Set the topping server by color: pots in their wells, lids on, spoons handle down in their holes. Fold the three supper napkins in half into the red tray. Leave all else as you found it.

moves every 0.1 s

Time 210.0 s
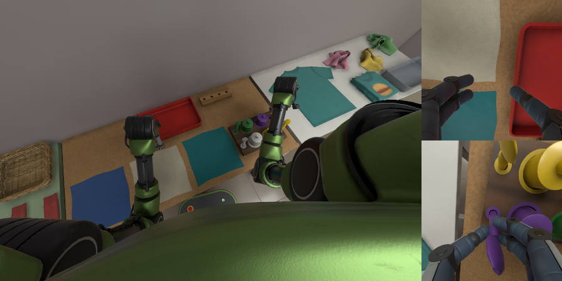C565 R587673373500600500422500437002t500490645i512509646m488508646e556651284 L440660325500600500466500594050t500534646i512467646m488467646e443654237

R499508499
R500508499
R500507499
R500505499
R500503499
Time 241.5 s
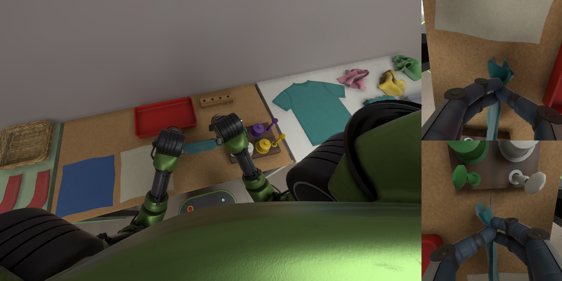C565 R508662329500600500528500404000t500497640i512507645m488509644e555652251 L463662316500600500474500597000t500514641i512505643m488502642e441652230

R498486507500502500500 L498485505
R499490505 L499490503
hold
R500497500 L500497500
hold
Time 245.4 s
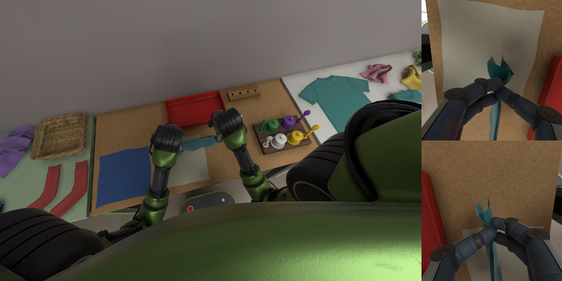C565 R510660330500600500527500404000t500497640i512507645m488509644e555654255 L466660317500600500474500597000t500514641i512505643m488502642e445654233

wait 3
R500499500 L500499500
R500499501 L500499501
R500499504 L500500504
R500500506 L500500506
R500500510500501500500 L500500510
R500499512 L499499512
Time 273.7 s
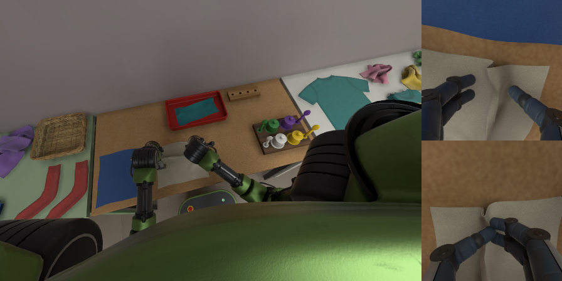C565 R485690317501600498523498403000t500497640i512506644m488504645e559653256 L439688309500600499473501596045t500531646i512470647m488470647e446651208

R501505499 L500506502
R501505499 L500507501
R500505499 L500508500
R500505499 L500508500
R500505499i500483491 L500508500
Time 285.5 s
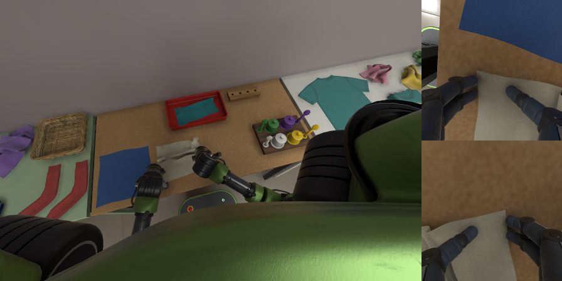C565 R495693309500600500524500403038t500472646i512527647m488527646e576650254 L446693289500600501460499592038t500528646i512473646m488473646e444639186

hold
Rt500498501i500501499 L500503500
Lt500501500
L500504500
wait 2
Rt500504500i500497500m500496500 Lt500496500i500503501m500503501
R501504500500500500500t500505500i500496501 Lt500495500i500504501m500504501
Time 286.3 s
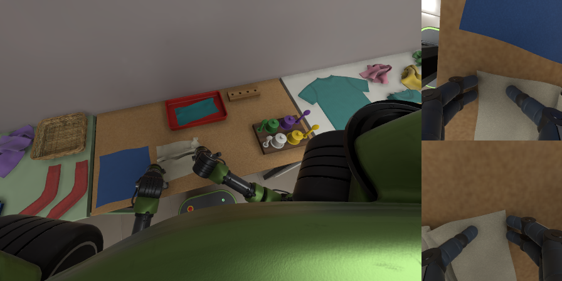C565 R495693309499600500524500403038t500472646i512528646m488526646e576650254 L446693289499600502460498592038t500528646i512473646m488473646e443639186

Rt500505500m500495500 L500504500499500500500t500494499m500504500
R501504499t500501499i500496500m500495500 Lt500494500i500505500m500505500
Ri500495500 L500503501t500494500i500506500m500506500
Ri500495500m500495500
Rt500500501m500495500 Lt500494500m500505500
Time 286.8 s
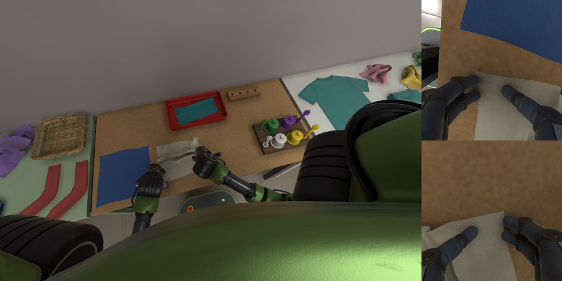C565 R495693309499600501524501403032t500473645i512524646m488520646e576650254 L446693289499600501460499592028t500522646i512474647m488479647e443639187

Rt500499500i500495500 L500504500t500493499i500507499m500506499
Rm500495500 Lt500493499m500506500
Ri500495500m500495500 Lt500494499m500505500
Ri500495500m500495500 Lt500494499m500505500
Ri500495500m500495500 Lt500495500m500506500
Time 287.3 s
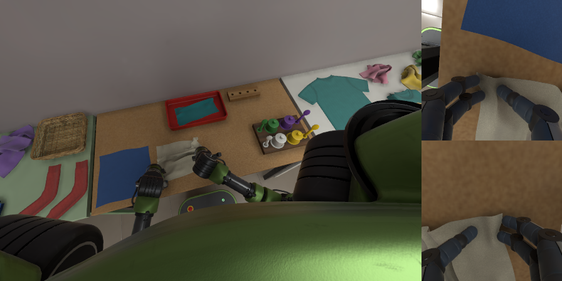C565 R495693309500600500524500403029t500472645i512522647m488513647e576650254 L446693289499600501460499592018t500515645i512476647m488484647e443639187

Ri500495500m500495500 Lt500495500i500503500
Ri500499500m500495500 Lt500499500m500502500
Rm500495500 Lt500488494i500509497m500512495
Rm500495500 Lt500477487i500519493m500521491
Rm500494500 Lt500470481i500525489m500527487
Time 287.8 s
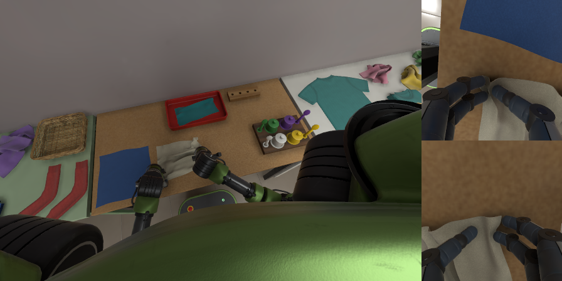C565 R495693309499600500524500403026t500472645i512522647m488508647e576650254 L446694289500600501460499592000t500504641i512487644m488492644e443639187

Lt500479487i500518492m500519491
Rm500493500
Rt500499500m500493499 Li500513494
Rt500506499i500495499m500493497
R500505502t500518494i500485495m500484491
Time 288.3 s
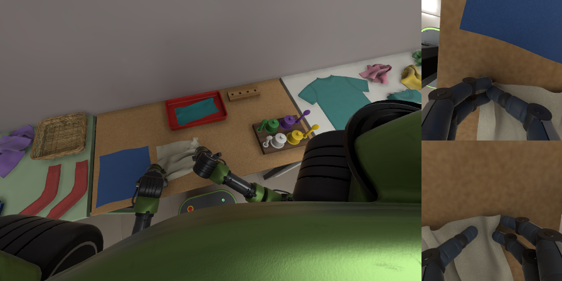C565 R495693308499600500524500403021t500474645i512519646m488506647e576650254 L446694289499600502460498592000t500502640i512491643m488493644e443639187

Rt500529488i500477491m500476486
Rt500527488i500478491m500477487
Ri500485494m500483491
Rt500518492m500481491
hold
Rt500519491i500493497
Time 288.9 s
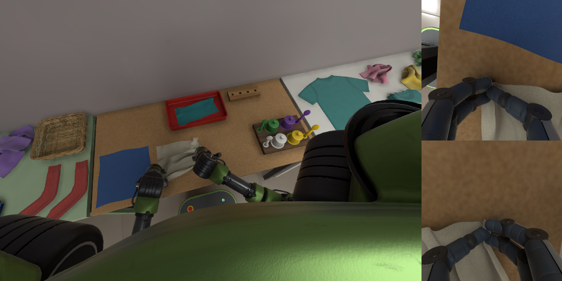C565 R495694309499600500524500403000t500488641i512500640m488496644e576650253 L446694289499600501460499592000t500502640i512491643m488493644e443639186

Ri500492497
Rt500520490m500481489
hold
Ri500492496
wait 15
R501500500 L500500501
R501499500 L500499501
R500496500 L499496502
R500494501 L499493502
R500490501t500521489 L499489502499501499500
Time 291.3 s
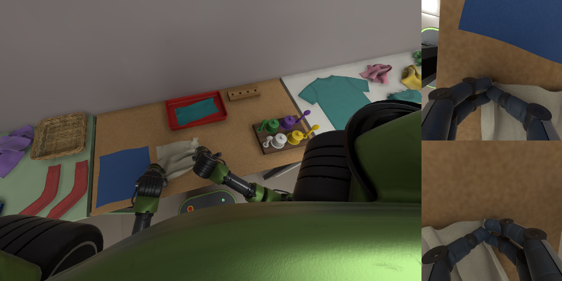C565 R495693308499600500524500403000t500488641i512499641m488496644e576650253 L446693289499600501460499592000t500502640i512491643m488493644e444639186

R500488501500500499500 L500487503
R500486501 L500486504
R500486502 L499486505
R500486503i500491495 L499487506
R500486503 L499487506500501500500
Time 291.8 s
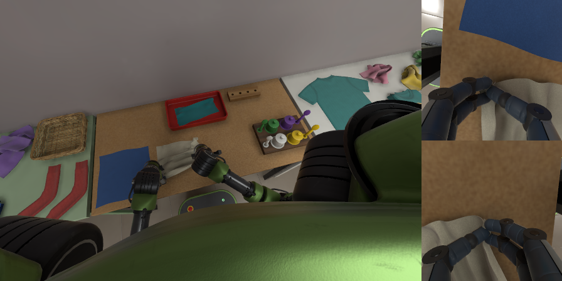C565 R495688309500600500524500403000t500488642i512499641m488496644e574651254 L445687291500600500461500592000t500502640i512491643m488493644e445641189

R499486504 L499487507
R500486503 L499487506
R500488503 L499488506
R500490502 L499490505
R500493502 L500493504
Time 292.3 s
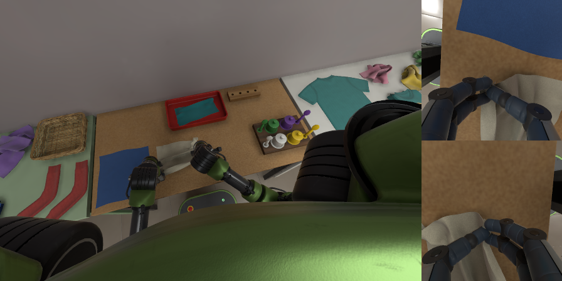C565 R495682311500600500524500403000t500488642i512499641m488496644e572651255 L445682293500600501462500593000t500502640i512491643m488493644e447643192

R499495501 L500496502499501500500
hold
L500499500
hold
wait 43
R501498500 L500498501501500500500
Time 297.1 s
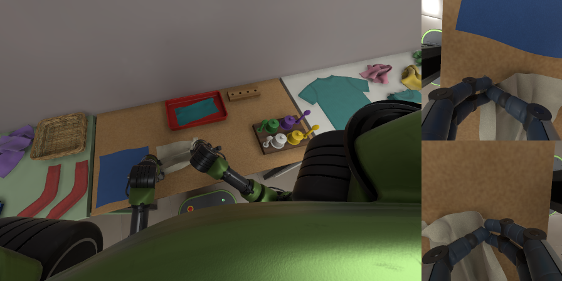C565 R495681311500600500524500403000t500488642i512499641m488496644e571651255 L445681294500600500463500593000t500502640i512491643m488493644e447644194

R501497501501500500500 L500496502
R501494503 L500494504
R500491505502500501500 L500491506502500501500
R500487507503501501500 L500488508
R500484508503501501500 L500485510503500502500
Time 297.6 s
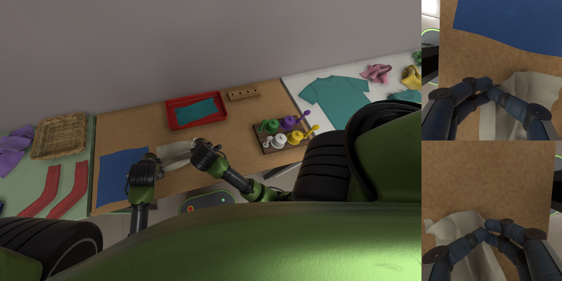C565 R495678313500600502524502403000t500488642i512499641m488496644e571651255 L445678296500600502463498593000t500502640i512491643m488493644e447644195

R501480510504501501500 L500481513503500502500
R501477512504501501500 L499478516504500502500
R501473515505501501500 L499474519505500502500
R501471517506502501500 L500472521506501502500
R503469519507502501500 L501471523506501502500
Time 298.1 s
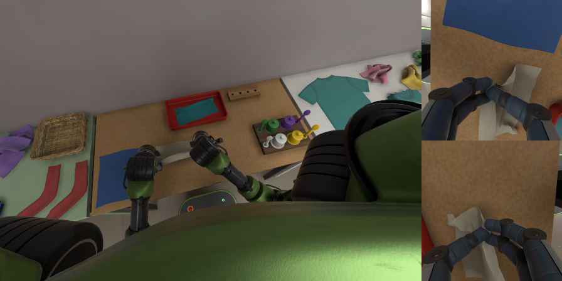C565 R495668318498600509522509403000t500488642i512499641m488496644e567652257 L444669303497600508463492593000t500502640i512491643m488493644e447647203

R504469520507502501500 L502470525506501502500
R506469522507502501500 L504470526507500502500
R507470523507502501500 L505470526507500503500
R508471524508502501500 L507471526507501503500
R509473525508502501500 L507472527507501503500
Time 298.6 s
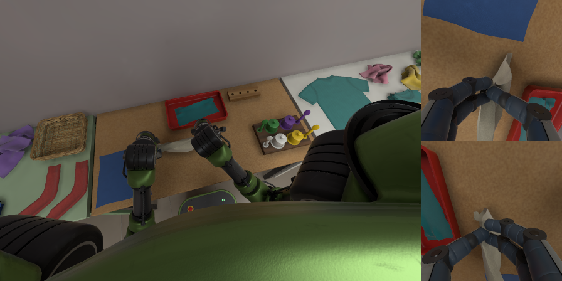C565 R494656325497598519518519404000t500488641i512499641m488496644e557654257 L442657312493598518465481592000t500502640i512491643m488493644e443652214

R509473526508502501500 L509473528507501502500
R510474526508502501500 L509473528508500502500
R510474526508502501500m500481488 L510473528508500503500
R510474526508502501500 L510473528508500503500
R511474526508502502500 L511474528507501503500
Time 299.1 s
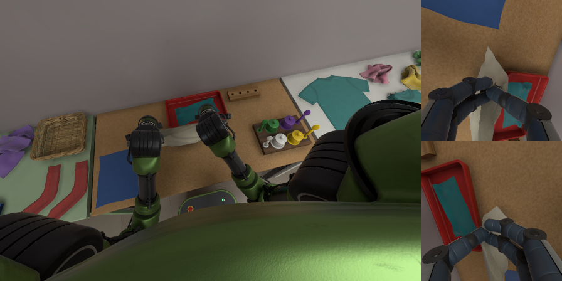C565 R498645337496595530515530406000t500489641i512499641m488496644e551654261 L446646325490595528467470589000t500502640i512491643m488493644e445654229

R511475527507502501500 L511474528507501502500
R512476527507503501500 L512475529507501502500
R513477528507503501500 L512476529506501502500i500514494
R513478528507502501500 L513477530506501502500
R514479528506502501500 L513477530506501502500
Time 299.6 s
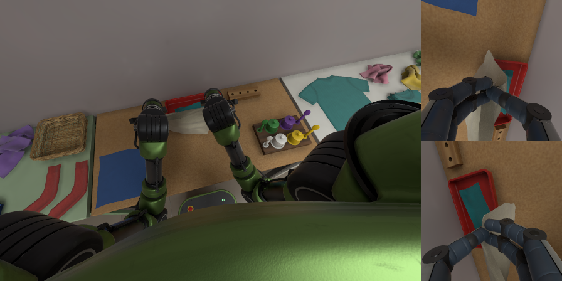C565 R503635349495592539511539409000t500489641i512499641m488496644e546653267 L451635338487592537469461587000t500502640i512491643m488493644e448653244

R514480529506502500500 L514479530506501502500
R513481530505502500500 L514480531505501502500
R512484531504501500500 L513482532504501501500
R510486532503501500500 L511485533503500501500
R508491531 L508490531502500500500
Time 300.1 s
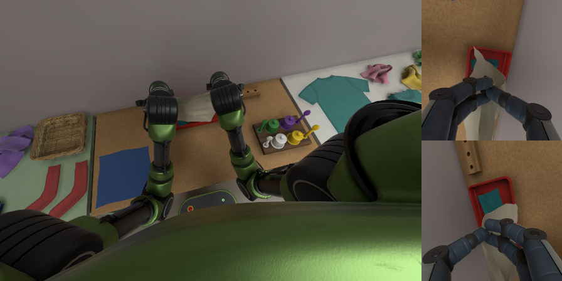C565 R508628361495589545509545411000t500489641i512499641m488496645e542652275 L456628350485589542471455585000t500502640i512492643m488493644e453650258

R505495529 L505494529
R503498525500501500500 L502497526
R501499521 L501499523499500500500
R500500517499500500500 L500501518m500519490
R499500513 L500501514
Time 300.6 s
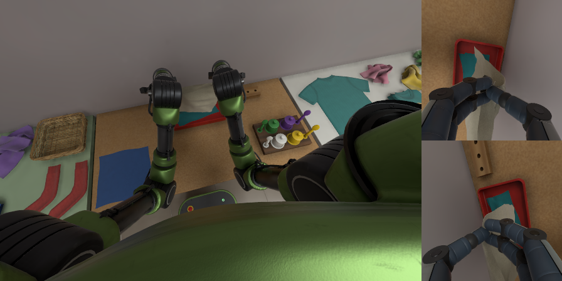C566 R509627374496589545508545411000t500489641i512499641m488496645e539650283 L457626363485589542471455585000t500502640i512492643m488493644e455646267

R500500509 L500501509500501499500
R500500506 L500500506
hold
R500499501500500500500 L499499501500500500500
hold
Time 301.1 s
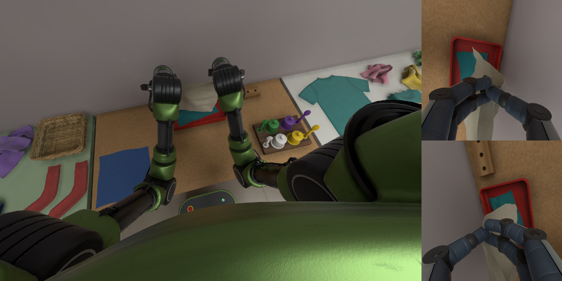C566 R509627377496590544509544411000t500489641i512499641m488496645e539649285 L457627366486590542471456585000t500502640i512492643m488493644e455646269

L500499499
hold
hold
hold
hold
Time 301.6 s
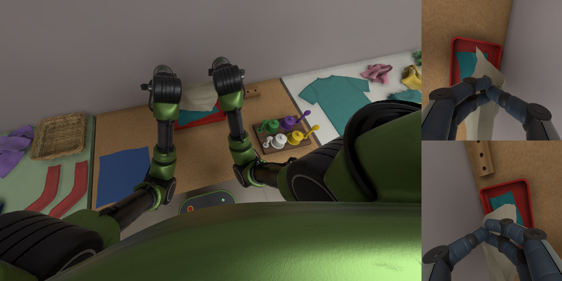C566 R509627377496590544509544411000t500489641i512499641m488496645e539649285 L457627366486590542471456585000t500502640i512492643m488493644e455646269

R499499497 L499499498
hold
hold
L500499498
hold
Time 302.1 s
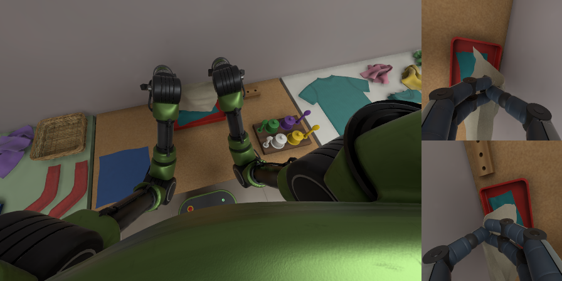C566 R509627377496590544509544411000t500489641i512499641m488496645e539649285 L457626366486590542471456585000t500502640i512492643m488493644e455646269

hold
hold
hold
hold
hold
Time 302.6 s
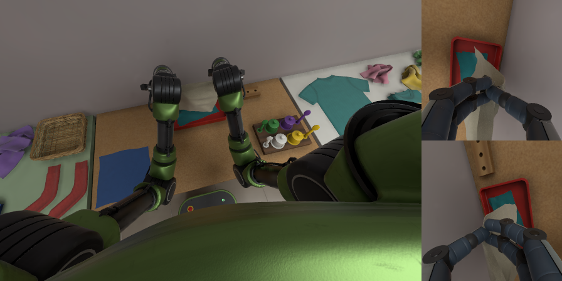C566 R509627377496590544509544411000t500489641i512499641m488496645e539649285 L457626366486590542471456585000t500502640i512492643m488493644e455646269

hold
hold
hold
hold
hold
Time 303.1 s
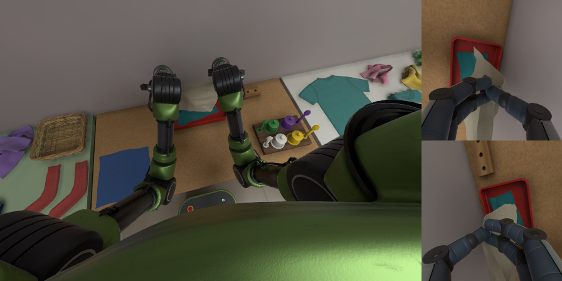C566 R509627377496590544509544411000t500489641i512499641m488496645e539649285 L457626366486590542471456585000t500502640i512492643m488493644e455646269

hold
hold
hold
hold
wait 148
R500500499 L500501498
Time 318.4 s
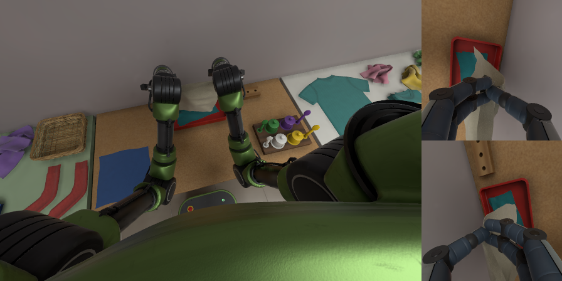C566 R509627377496590544509544411000t500489641i512499641m488496645e539649285 L457626366486590542471456585000t500502640i512492643m488493644e455646269

R500501498 L500503498
R499502497499500500500 L500506497499500500500
R499503497 L499510496498500500500
R498505496498500500500 L499514495498500499500
R498507496498500500500 L499517494497500499500
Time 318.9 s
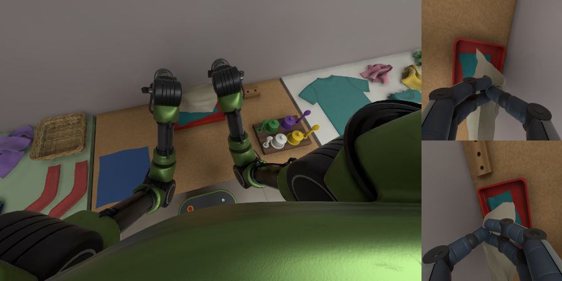C566 R509629376496590543509543410000t500489641i512499641m488496645e539649285 L457631365486591540471457586000t500502640i512492643m488493644e454647267

R497508495498500500500 L500519493497500499500
R497508495498500500500 L500520492497500499500
R498508495498500500500 L500520493497500499500
R498508495498500500500 L499520493497500499500
R498509495498500500500 L499520493497500499500
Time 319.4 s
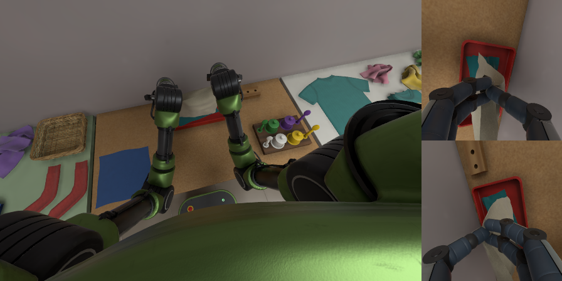C565 R508632374496592540509540409000t500489641i512499641m488496645e540650283 L457639362488592536471462588000t500502640i512492643m488493644e453648262

R497508495498500500500 L499520493497500499500
R498507495498500500500 L499518494
R498505496498500500500 L499515495498500499500
R499504497 L500510496
R499502497 L500507497
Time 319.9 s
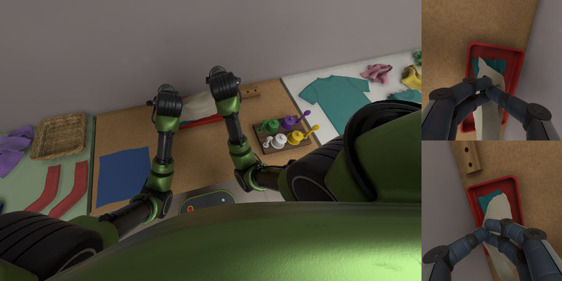C565 R507635373496593537509537408000t500489641i512499641m488496645e540650281 L457646360489594533470465589000t500502640i512492643m488493644e452650258

R500501498 L500503497499500500500
L500501498
hold
hold
hold
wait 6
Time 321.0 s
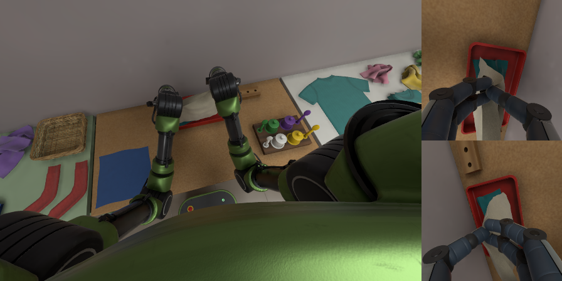C565 R507636373496593537509537408000t500489641i512499641m488496645e540650281 L457647360489594532470466589000t500502640i512492643m488493644e452650258

hold
hold
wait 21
R500500500 L500500500
R499501501 L500500501
R499502503499501500500 L499501503
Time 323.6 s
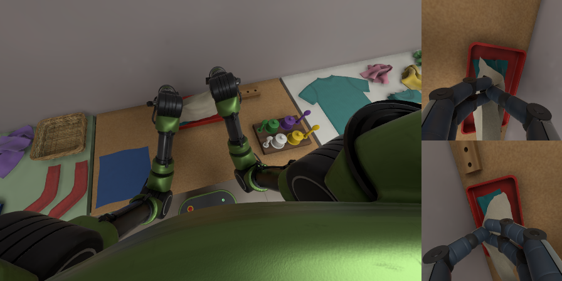C565 R507636373496593537509537408000t500489641i512499641m488496645e540650281 L457647360489594532470466589000t500502640i512492643m488493644e452650258

R499503505 L498502504
R499505507499500499500 L498504507
R498507510499500499500 L498505509499500499500
R498509512498500499500 L497506511
R497511515498500500500 L496506513498500499500
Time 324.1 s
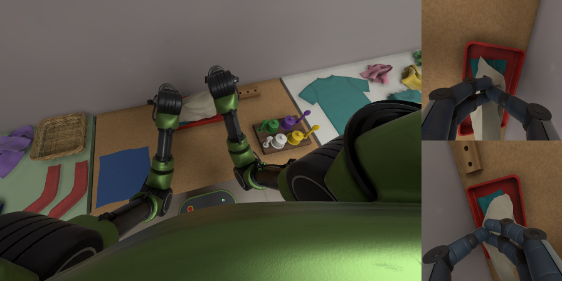C565 R506638376497593536509536407000t500489641i512499641m488496645e539650283 L456649363489594532470467589000t500502640i512492643m488493644e452649260

R497512517497500500500 L496507516
R497513518 L496508517
R497514518497500500500 L496509517499500499500
R497515517 L496509516498500499500
R497515517497500500500 L496510516498500499500
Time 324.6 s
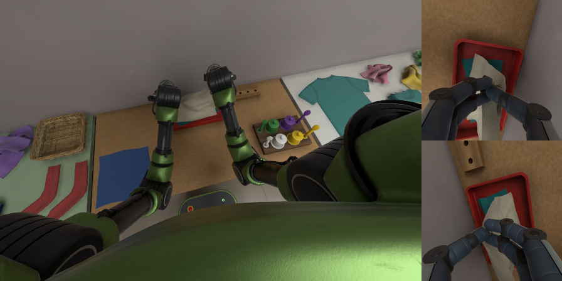C566 R505645384497595531509531405000t500489641i512499641m488496644e538648288 L454653371490595529469470590000t500502640i512492643m488493644e451647265

R497515517497500499500 L496510516498501499500
R497516516497500499500 L496511516498501499500
R497517516497500499500 L496512515498500499500
R497517515497500500500 L496513514498500499500
R497518515496500500500 L497514513497500499500
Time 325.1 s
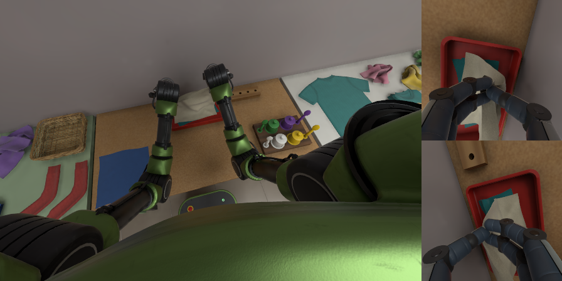C566 R503652391498596526509526404000t500489641i512499641m488496644e537647292 L453658378492596525469473591000t500502640i512492643m488493644e451645270

R497518514496500500500 L497514513497500499500
R497518514496500500500 L498514514497500499500
R498519512496500500500 L497514513497500499500
R498520511496500500500 L497515512497500499500
R498521509495500500500 L497515511497500499500
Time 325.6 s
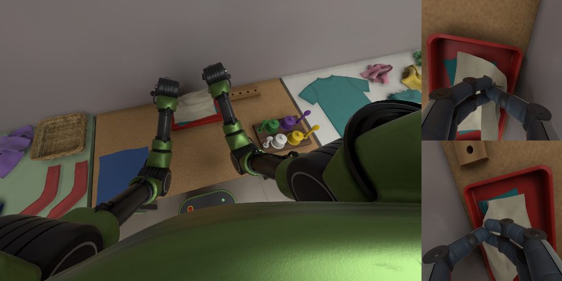C566 R502660397498598520509520402000t500489641i512499641m488496644e536645296 L452664384493598520469478593000t500502640i512492643m488493644e451643275

R499522506495500499500 L498517510496500499500
R500523502495500499500 L498517508496500498500
R501523499495500499500 L499518506495500498500
R502522494495500500500 L500519502494500498500
R503521490495500500500 L501518498494500498500
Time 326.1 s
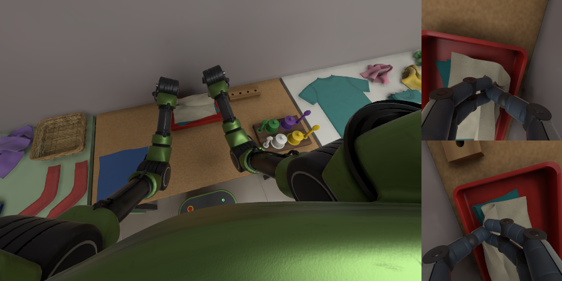C566 R502670398499599512510512401000t500489641i512499641m488496644e536644298 L451672387496599513469486594000t500502640i512492643m488493644e450641279

R504519487495500500500 L502517494494500498500
R504516486495500500500 L502515491495500498500
R503514486496500499500 L502513490496500498500
R503512488497500499500 L502510490497500499500
R502509490497500500500 L502508491497500499500
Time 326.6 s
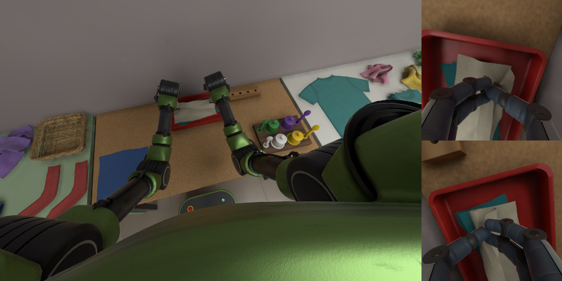C566 R504678393500600506510506401000t500489641i512499640m488496644e537645295 L452679384498600506468494595000t500502640i512492643m488493644e450641279

R502507492 L502506493
R502505494498500500500 L501504495498500499500
R501503496 L501503496
R501501497
R500500498
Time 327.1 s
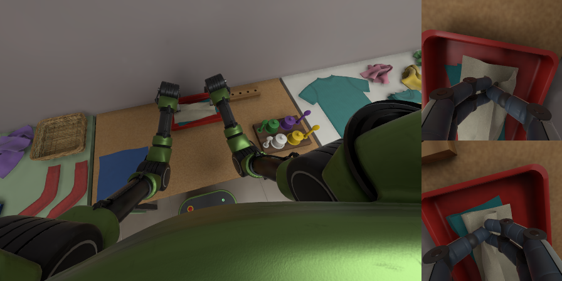C566 R504680391500600503510503401000t500489641i512499640m488496644e538646294 L452681382499600504468496595000t500502640i512492643m488493644e450641278

hold
hold
hold
hold
hold
hold
hold
hold
hold
hold
hold
hold
hold
hold
hold
hold
hold
hold
Ri500491496
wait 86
R500498499 L500498499
R500496500501500500500 L500497500
R499493502 L499494501501500501500
R499489503502500500500 L499492503502500501500
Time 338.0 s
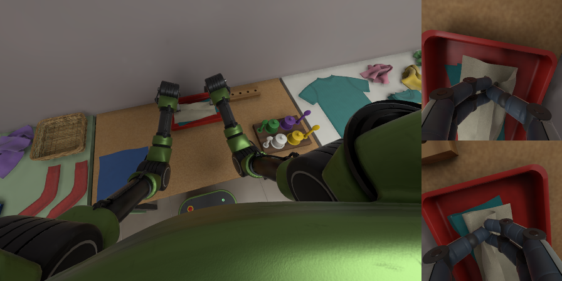C566 R504679391500600504510504401000t500489642i512499641m488496644e538646294 L452681382499600504468496595000t500502640i512492643m488493644e450641279

R498485505503500500500 L499488504503500501500
R498482506504500501500 L498486506503500501500
R497480507504500501500 L498484506503500501500
R497479508504500501500 L498484507504500501500
R497478508504500500500 L498484507504500501500
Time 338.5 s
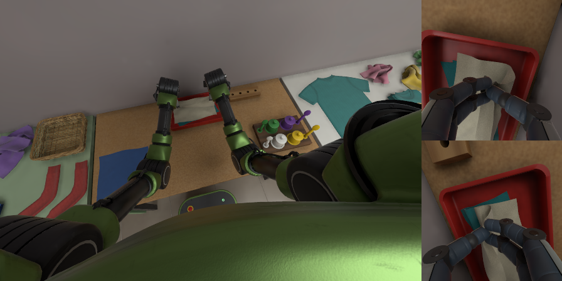C566 R503672394499600509509509401000t500489641i512499641m488496644e537645296 L452675385497600508468491595000t500502640i512492643m488493644e450640280

R497478508504500500500 L498484507504500502500
R497479509505500500500 L497485508504500502500
R497481512505500501500 L497485509504500502500
R496483515505500501500 L497486510505500501500
R496485517505500501500 L497487511505500501500
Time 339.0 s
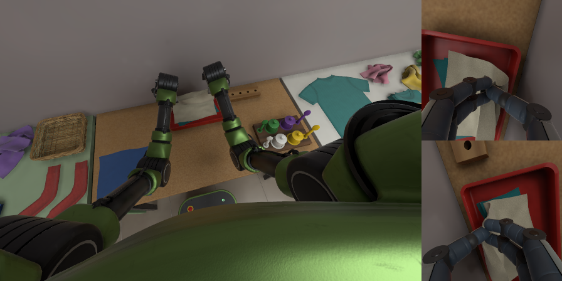C566 R502664400498599515509515402000t500489641i512499641m488496644e535643299 L450669389495599514469485594000t500502640i512492643m488493644e450639282

R495487517506500500500 L497489512506500502500
R495488517506500500500 L496490513505500502500
R495494516505500500500 L497496512505500502500
R495501515504500501500 L497501511504500501500
R497510511 L498509507
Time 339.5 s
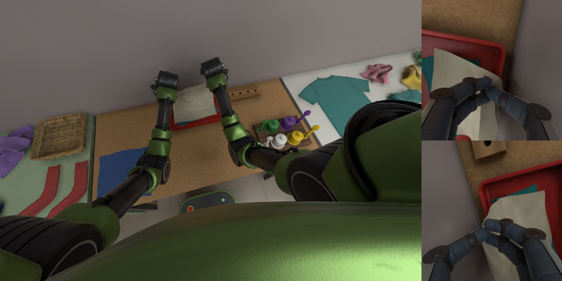C566 R500661407498597522509522403000t500489641i512499641m488496644e534641303 L449666395493597521469478592000t500502640i512492643m488493644e450638283

R498515506 L498512504
R500517502 L499513501500500500500
R500515500 L499511500
R500510500500500500500 L500507500
R500506499 L500505500
